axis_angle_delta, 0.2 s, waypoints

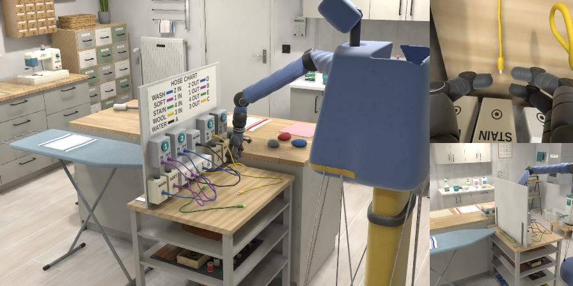R 827 -464 85, 14 1 -99, -5 100 0, 26, tips 0 -25 159, 15 24 160, -15 23 160. Base. Camera -516 1993 1134, 49 -81 -32, -86 -51 -2

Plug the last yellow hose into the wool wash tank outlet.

position: 0.0 0.0 -1.5; rotation: 0.25 -0.95 0.17 0.1; gripper: 2.6; index: 0.0 0.1 0.0; middle: 0.0 0.0 0.0
base: 0.0 0.0 0.0
